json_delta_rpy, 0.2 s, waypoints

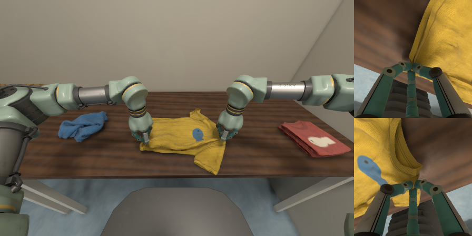R 466 -213 873, 0 1 -100, -87 -50 0, 1, tips 0 -9 145, 8 5 147, -7 4 146. L 455 142 873, 0 0 -100, 87 -50 0, 2, tips 0 6 147, 8 -6 147, -7 -8 145. Base. Head 0 40. Camera 111 0 1291, 76 0 -65, 0 -100 0

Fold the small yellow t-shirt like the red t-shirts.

{"right": {"position": {"x": -2.4, "y": -2.2, "z": 27.1}, "rotation": {"roll": 2.8, "pitch": 0.1, "yaw": 0.0}, "grip": 0.29, "thumb": {"thumb_x": 0.0, "thumb_y": 28.9, "thumb_z": -21.4}, "index": {"index_x": -38.7, "index_y": -22.2, "index_z": -38.7}, "middle": {"middle_x": 34.0, "middle_y": -19.4, "middle_z": -34.4}}, "left": {"position": {"x": -0.4, "y": 2.2, "z": 27.3}, "rotation": {"roll": -2.8, "pitch": 0.0, "yaw": 0.0}, "grip": 0.31, "thumb": {"thumb_x": 0.0, "thumb_y": -32.0, "thumb_z": -24.4}, "index": {"index_x": -37.8, "index_y": 23.0, "index_z": -38.4}, "middle": {"middle_x": 33.0, "middle_y": 23.2, "middle_z": -33.7}}}
